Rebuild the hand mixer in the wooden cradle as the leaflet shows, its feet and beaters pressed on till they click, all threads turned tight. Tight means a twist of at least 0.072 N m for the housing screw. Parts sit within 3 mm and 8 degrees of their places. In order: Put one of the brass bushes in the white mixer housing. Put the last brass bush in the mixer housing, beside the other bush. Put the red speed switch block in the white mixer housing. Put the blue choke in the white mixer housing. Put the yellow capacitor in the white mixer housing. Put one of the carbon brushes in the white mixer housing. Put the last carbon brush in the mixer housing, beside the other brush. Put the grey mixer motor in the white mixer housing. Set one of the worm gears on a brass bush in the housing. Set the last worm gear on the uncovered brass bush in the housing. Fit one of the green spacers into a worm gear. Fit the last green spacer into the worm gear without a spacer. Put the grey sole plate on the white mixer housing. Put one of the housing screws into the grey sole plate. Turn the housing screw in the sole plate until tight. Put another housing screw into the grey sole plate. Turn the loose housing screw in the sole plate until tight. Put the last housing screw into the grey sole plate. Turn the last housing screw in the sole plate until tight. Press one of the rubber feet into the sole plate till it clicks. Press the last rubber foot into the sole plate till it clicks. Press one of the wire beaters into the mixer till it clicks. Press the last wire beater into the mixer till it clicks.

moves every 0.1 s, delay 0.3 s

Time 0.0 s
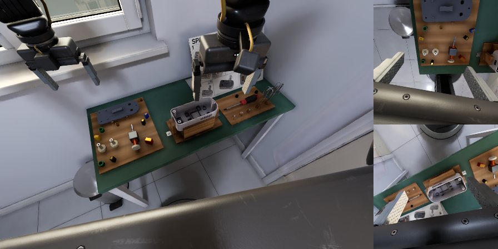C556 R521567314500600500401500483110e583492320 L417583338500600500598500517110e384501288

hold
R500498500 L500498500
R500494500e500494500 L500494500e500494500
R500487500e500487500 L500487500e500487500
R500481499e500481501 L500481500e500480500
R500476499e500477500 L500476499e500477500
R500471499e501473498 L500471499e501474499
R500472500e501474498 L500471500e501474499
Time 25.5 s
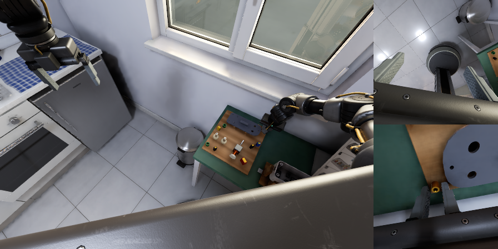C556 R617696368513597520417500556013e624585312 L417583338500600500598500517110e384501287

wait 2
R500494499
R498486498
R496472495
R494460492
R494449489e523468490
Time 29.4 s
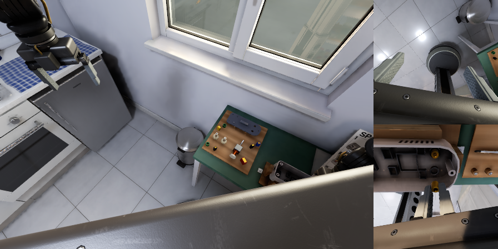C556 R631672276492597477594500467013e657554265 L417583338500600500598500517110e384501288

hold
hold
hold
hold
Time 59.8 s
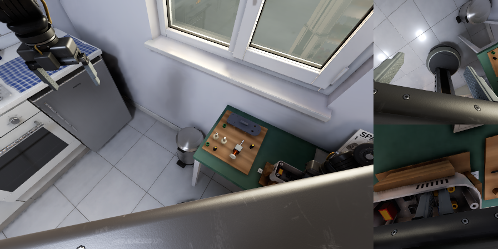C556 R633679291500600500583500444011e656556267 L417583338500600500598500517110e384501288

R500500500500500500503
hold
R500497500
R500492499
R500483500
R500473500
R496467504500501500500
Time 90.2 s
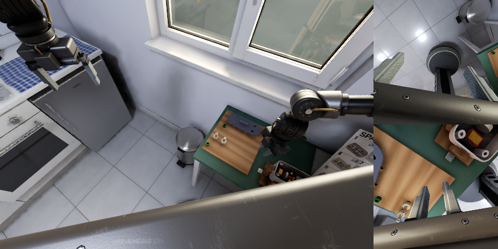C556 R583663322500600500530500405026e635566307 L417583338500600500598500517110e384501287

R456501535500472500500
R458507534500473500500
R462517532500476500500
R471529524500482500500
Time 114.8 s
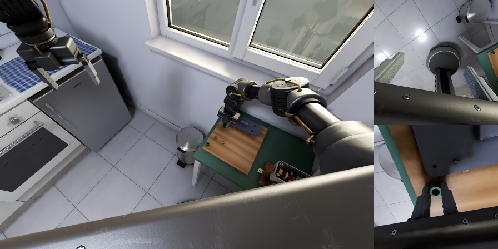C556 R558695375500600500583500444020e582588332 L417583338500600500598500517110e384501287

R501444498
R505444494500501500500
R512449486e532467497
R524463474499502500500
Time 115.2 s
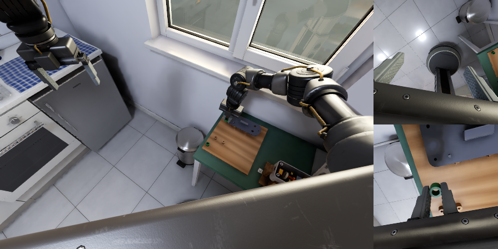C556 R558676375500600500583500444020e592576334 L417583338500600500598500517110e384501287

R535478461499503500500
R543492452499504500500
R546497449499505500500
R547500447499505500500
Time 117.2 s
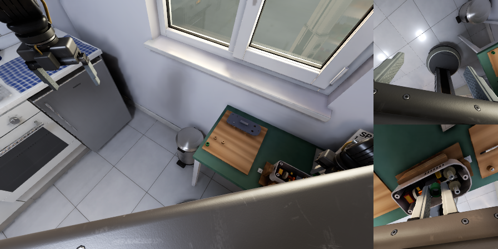C556 R634660289500600500567500425020e658547251 L417583338500600500598500517110e383501288

hold
R500500500
hold
hold
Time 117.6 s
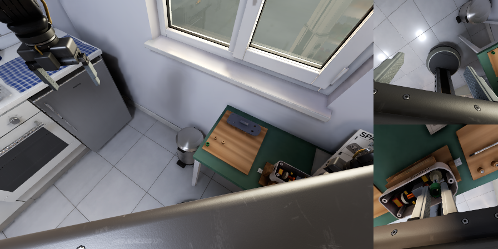C556 R638662285500600500566500425020e658546248 L417583338500600500598500517110e383501287

hold
hold
R499500501
hold
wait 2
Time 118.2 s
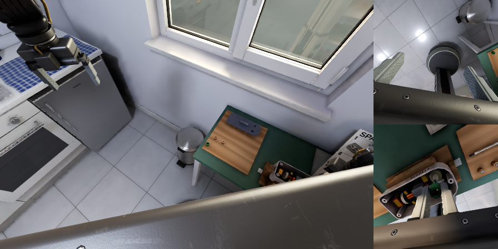C556 R638661285500600500566500425020e658546248 L417583338500600500598500517110e384501288

R499504500503500496500
R499508499507500492500
R498512498510500488500
R498513498512500487500
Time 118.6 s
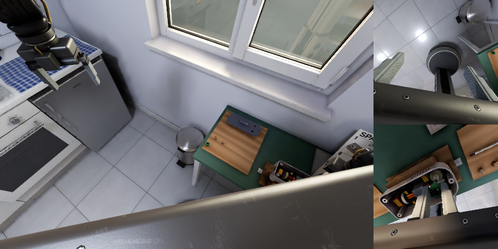C556 R637662285501600501566500425020e658546248 L417583338500600500598500517110e384501288

R497511499511500488500
R498508499508500491500
R500505499504500495500
hold
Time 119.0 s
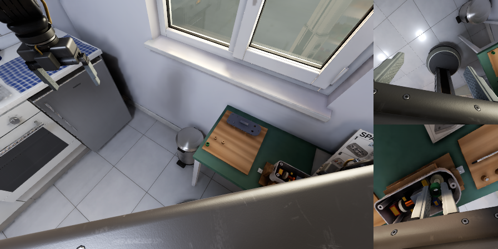C556 R637667285517597515566500425020e658548251 L417583338500600500598500517110e384501288

R501501501e500500505
R501501501
R502501502
R502501502500500501500
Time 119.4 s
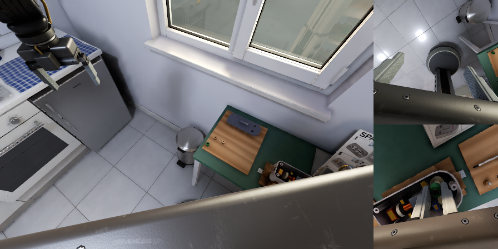C556 R637668285522596519566500425020e658549253 L417583338500600500598500517110e383501288

R502501502496500506500
R501502501491500511500
R501503501488500513500
R501502500489500512500
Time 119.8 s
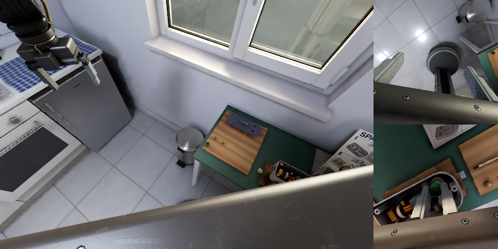C556 R637668285520597517566500425020e658549253 L417583338500600500598500517110e384501288

R499502500491500509500
R499502499493500507500
R499501499496500504500
hold
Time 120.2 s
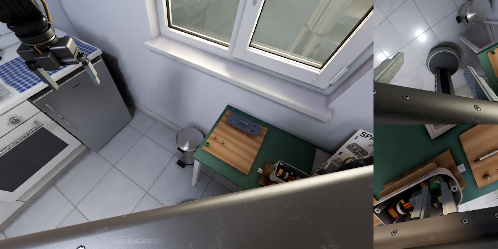C556 R637669285504600503566500425020e658549254 L417583338500600500598500517110e383501287

hold
hold
hold
R499506500
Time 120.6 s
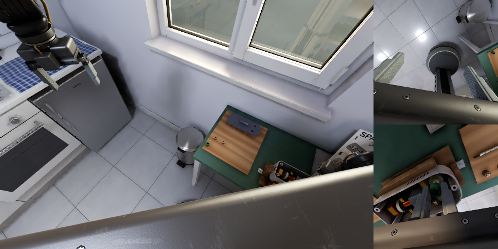C556 R637669285500600500566500425020e658549255 L417583338500600500598500517110e384501288

R500512500
R500516500
R501514500
R500510500
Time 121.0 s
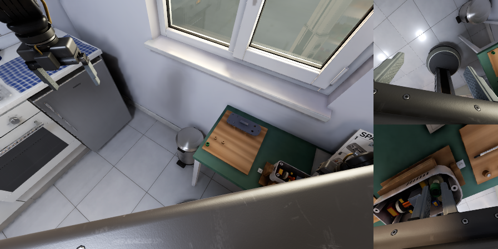C556 R637672285500600500566500425020e658550257 L417583338500600500598500517110e384501288

hold
hold
hold
hold
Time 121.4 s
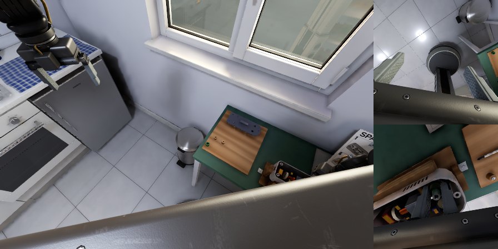C556 R637676285500600500566500425020e657552260 L417583338500600500598500517110e383501287

R500501500500500500510
R500501500500500500504
R500498500
R500493500
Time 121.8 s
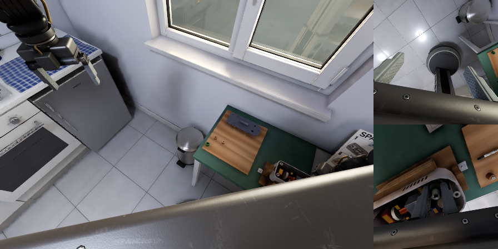C556 R637676285500600500566500425021e657552260 L417583338500600500598500517110e384501288

R499485500
R500476500
R496469502
R490467506500499500500
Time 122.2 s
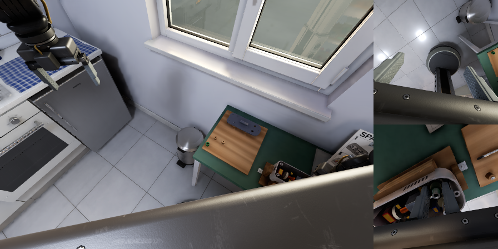C556 R637673285500600500566500425024e658551258 L417583338500600500598500517110e384501287

R475473513500498500500
R459485522500497500500
R446495530500497500500
R440500534500496500500
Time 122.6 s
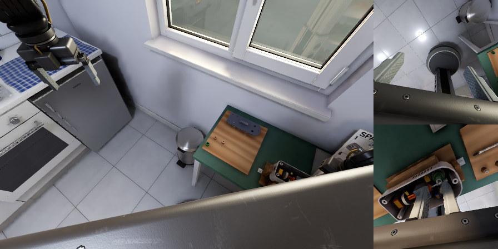C556 R633661288500600500567500426024e658547253 L417583338500600500598500517110e384501288

R438501535499496500512
R437500534500495500500
R437500534500496500500e468525573
R437500533500496500500
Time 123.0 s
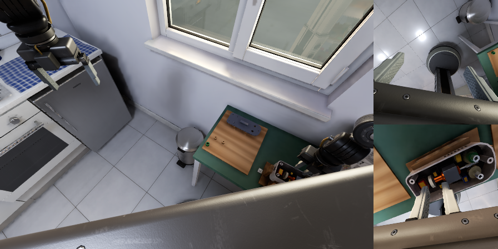C556 R611660300500600500570500429024e655556272 L417583338500600500598500517110e384501287

R437499534500496500500
R438500533500495500500
R437500534500495500500e444511561
R438500533500496500500e441502557
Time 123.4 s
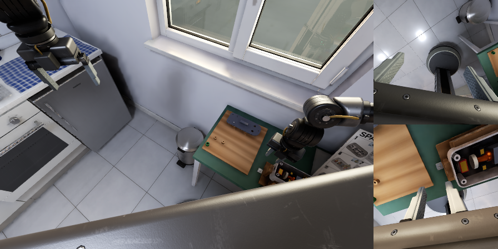C556 R587660313500600500574500433036e641565300 L417583338500600500598500517110e384501288

R438499533500496500500e438495552
R439499533500496500500e437491545
R438501533500495500500e436494538
R438503533500496500500e438500530
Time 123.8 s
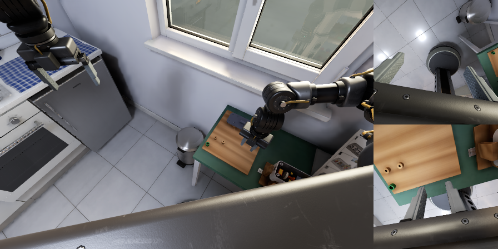C556 R563660326500600500578500438036e618567323 L417583338500600500598500517110e384501287

R444513529500496501500e442508521
R452528525500497501500e449518513
R468540518e462528504
R483547510501499500500e477537496
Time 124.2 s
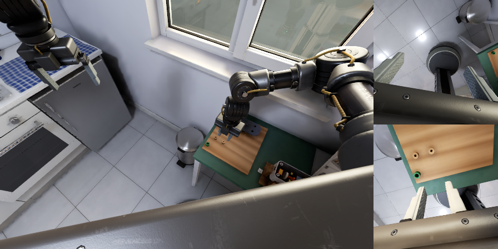C556 R539662339500600500582500442036e593567336 L417583338500600500598500517110e384501287

R495541504501499500500
R500530500
R501516500
R501507499
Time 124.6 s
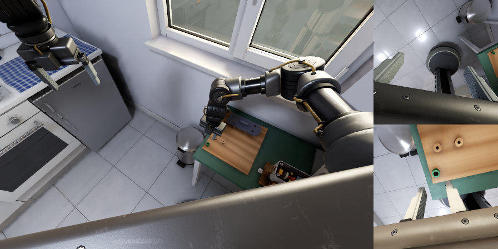C556 R530678344501600500583499444036e582578336 L417583338500600500598500517110e384501287

hold
hold
hold
hold
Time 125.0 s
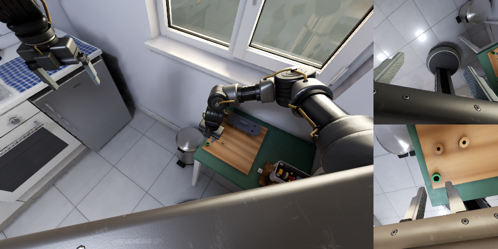C556 R530682344500600500583500444036e581581335 L417583338500600500598500517110e384501288

hold
hold
R501500499
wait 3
R500507500
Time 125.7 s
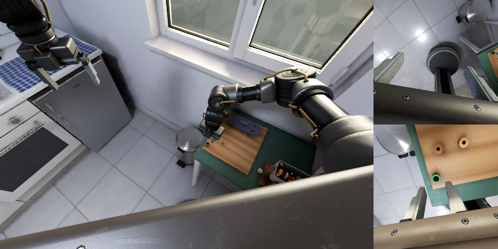C556 R530682344500600500583500444036e581581335 L417583338500600500598500517110e384501288

R500516500
R500528499
R500533499
R500529499
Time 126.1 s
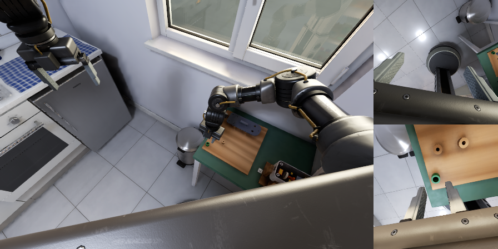C556 R530685344500600500583500444036e581583334 L417583338500600500598500517110e384501288

R499520500
R500509500
R500503500
hold
